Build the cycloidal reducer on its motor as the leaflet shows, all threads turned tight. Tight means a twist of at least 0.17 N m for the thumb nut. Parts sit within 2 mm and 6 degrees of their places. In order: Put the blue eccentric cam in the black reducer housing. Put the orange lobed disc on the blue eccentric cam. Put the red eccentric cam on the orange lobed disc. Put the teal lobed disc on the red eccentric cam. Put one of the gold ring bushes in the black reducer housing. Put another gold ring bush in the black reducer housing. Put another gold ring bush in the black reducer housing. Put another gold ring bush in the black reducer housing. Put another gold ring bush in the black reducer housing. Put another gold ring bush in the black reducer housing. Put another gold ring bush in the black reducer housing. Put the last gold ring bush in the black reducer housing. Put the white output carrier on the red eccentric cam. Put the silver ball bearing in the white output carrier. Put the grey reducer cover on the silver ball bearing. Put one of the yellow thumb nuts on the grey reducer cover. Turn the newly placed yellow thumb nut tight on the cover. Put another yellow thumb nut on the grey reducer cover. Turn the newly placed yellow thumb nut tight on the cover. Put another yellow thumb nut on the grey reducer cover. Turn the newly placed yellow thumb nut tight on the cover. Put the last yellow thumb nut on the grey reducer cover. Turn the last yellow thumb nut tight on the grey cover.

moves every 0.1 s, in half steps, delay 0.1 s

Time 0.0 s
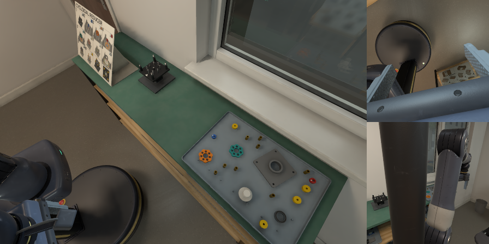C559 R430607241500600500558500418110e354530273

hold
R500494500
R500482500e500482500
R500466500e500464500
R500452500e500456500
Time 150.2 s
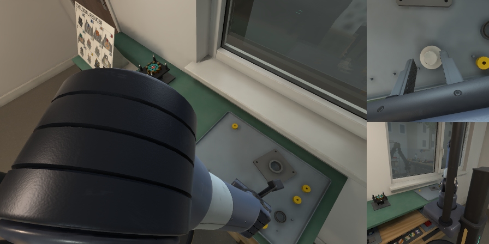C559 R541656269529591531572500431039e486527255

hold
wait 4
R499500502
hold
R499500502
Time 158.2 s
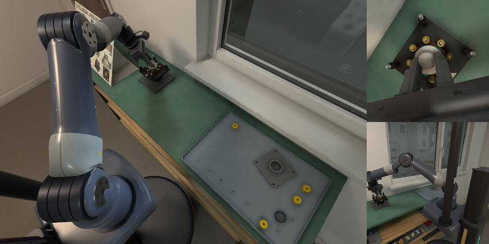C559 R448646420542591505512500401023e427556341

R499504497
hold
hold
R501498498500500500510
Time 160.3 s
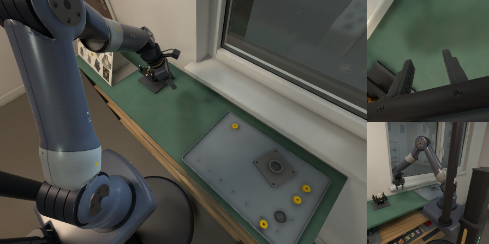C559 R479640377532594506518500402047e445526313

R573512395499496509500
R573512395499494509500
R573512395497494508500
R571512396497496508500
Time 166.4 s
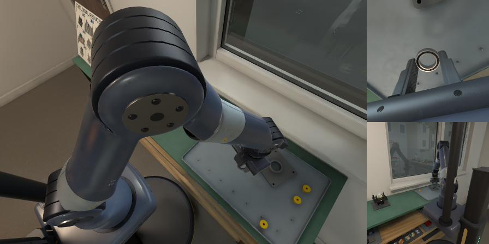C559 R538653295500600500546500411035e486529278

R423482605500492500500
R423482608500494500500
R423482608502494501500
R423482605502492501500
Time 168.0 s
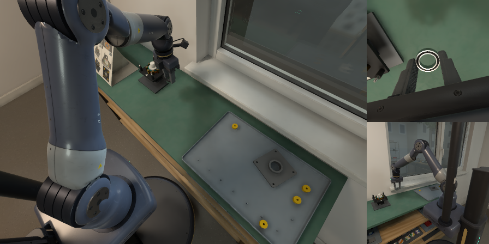C559 R471638388501600499563499423035e449532320

R424484603502494501500
R427488598502494501500
R438500586
R453512565
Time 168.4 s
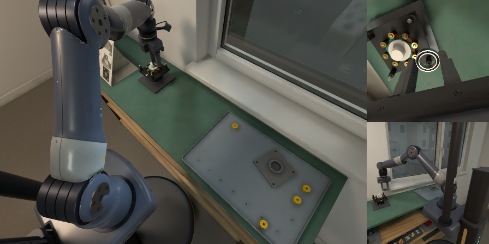C559 R454635411500600499567499426035e442545333

R473518535
R489518512
R499514502
R501510498
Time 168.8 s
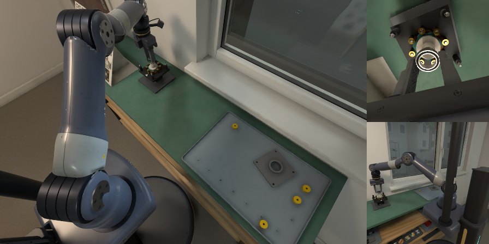C559 R447639421500600500567500426035e439554340

hold
hold
hold
R501498498500498500500
hold
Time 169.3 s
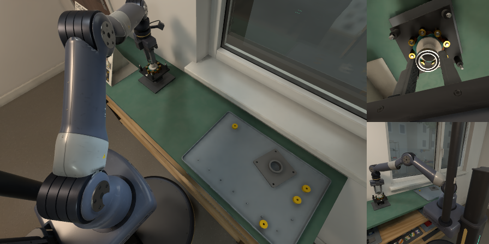C559 R447640421500600500567500426035e439555340

R502500497
R503502495
R502510497
R499520497
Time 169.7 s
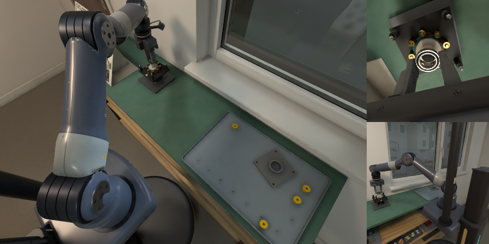C559 R448641421500600500568500426035e440555340

R499524497
R499524497
R499520497
R499514497
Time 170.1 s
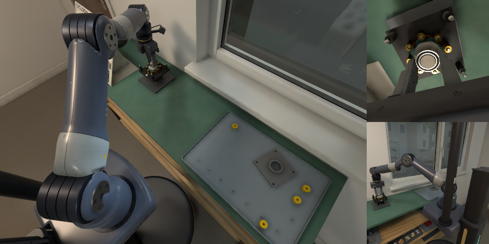C559 R448646421500600500568500426035e440557341

R499506497
hold
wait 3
R501498496
R502498494
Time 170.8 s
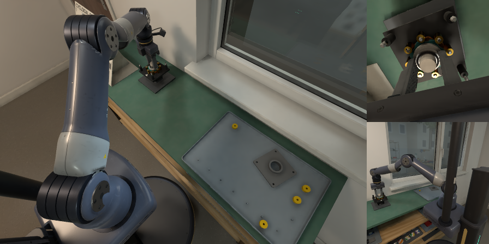C559 R448648421500600500568500426035e440558342

hold
hold
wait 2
R499498497500500500510
R499498497500500500506
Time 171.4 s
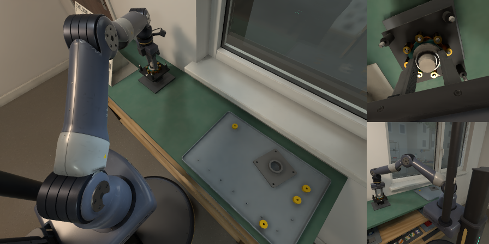C559 R448648420500600500568500426035e440558341

hold
hold
R501490496
R501474496
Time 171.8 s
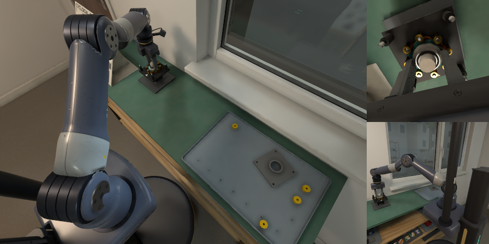C559 R448648420500600500568500426041e440558341

R510458490500500500520
R524448475
R546454451
R570474427
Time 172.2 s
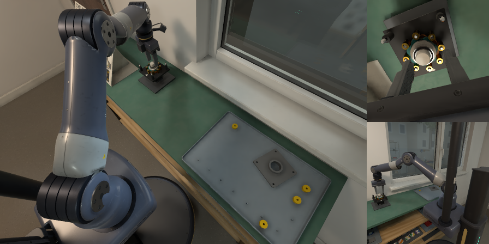C559 R450641418500600500568500426053e441553338

R586492411
R589504406
R588508408
R590510409
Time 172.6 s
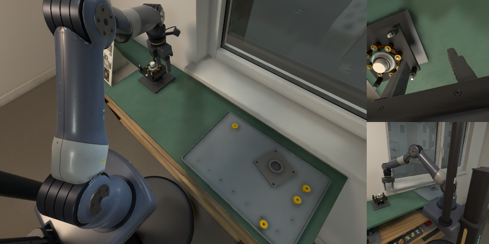C559 R467638401500600500568500426061e449540327

R590510409
R588512408
R588510408
R590510409
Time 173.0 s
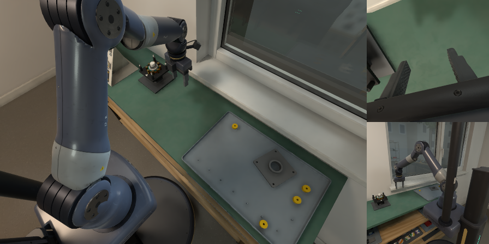C559 R487641381500600500568500426061e458533318

R590510409
R587510409
R587510409
R590512409
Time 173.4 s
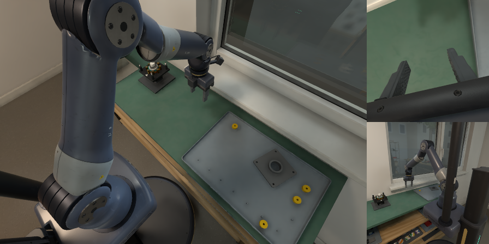C559 R506643362500600500568500426061e467531309

R588512410
R588512408
R588510410
R587510412
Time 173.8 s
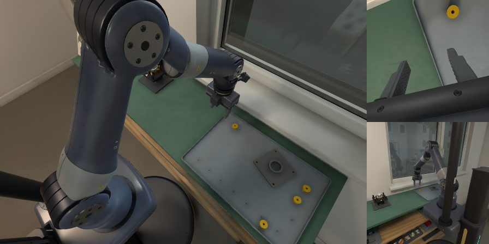C559 R526646342499600500568500426061e478531300

R588510410
R587512409
R588510410
R588510410
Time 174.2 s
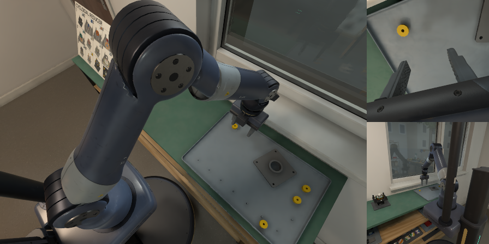C559 R546649323500600500568500426061e488535291

R588512410
R587516409
R577522420
R561528435
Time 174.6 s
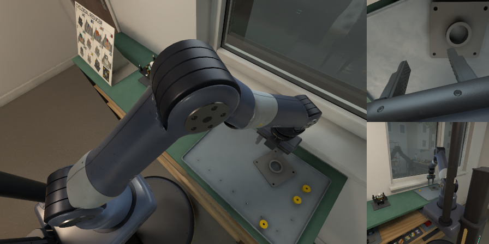C559 R565652303499600500568500426061e500543282

R541528458
R519524479
R505516493
hold
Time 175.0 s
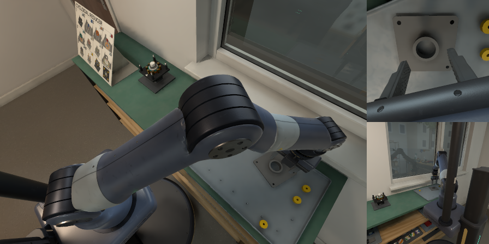C559 R575658293499600500568500426061e507551277

hold
hold
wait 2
R496500502
hold
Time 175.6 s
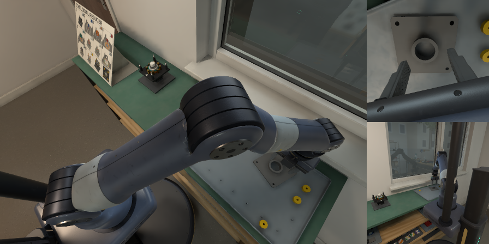C559 R575659293500600500568500426061e507552278

hold
hold
R499512502
R497526505
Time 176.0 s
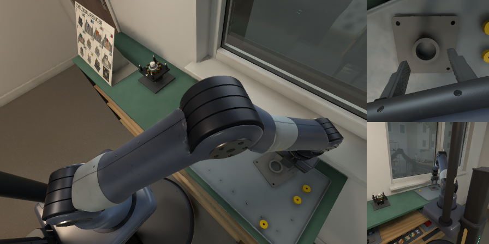C559 R575659293500600500568500426061e507552278

R495532504
R497530501
R498526499
R498522499
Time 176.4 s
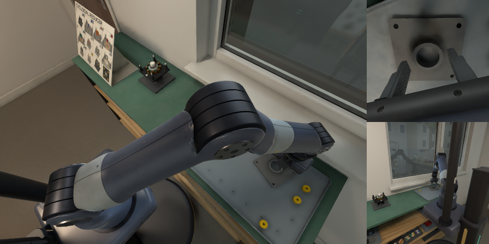C559 R575666294500600500568500426061e509555279

R498516499
R498512499
hold
hold
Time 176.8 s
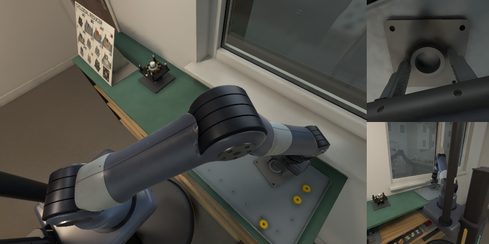C559 R574670294500600500568500426061e510558279

R499498502500500500460
R499498502500500500460
R498498499500500500460
R498498499501500498460
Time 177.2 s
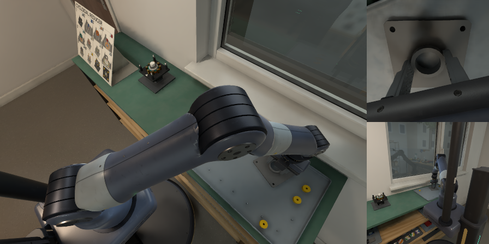C559 R575670294500600500568500426048e510558279

R498498499501500498490
R498498499500500500490
R498500499500500500490
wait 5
R496476502
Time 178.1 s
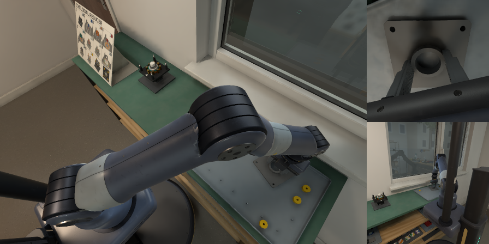C559 R575670294500600500568500426048e510558279

R490454508
R465440534
R436440561500498500500
R416452580500494500500
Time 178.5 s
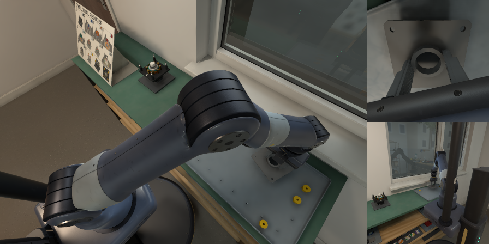C559 R570661299501600500568500427048e506551280

R407466589499492502500
R405476592501492503500
R406478591502492501500
R407480589500492500500
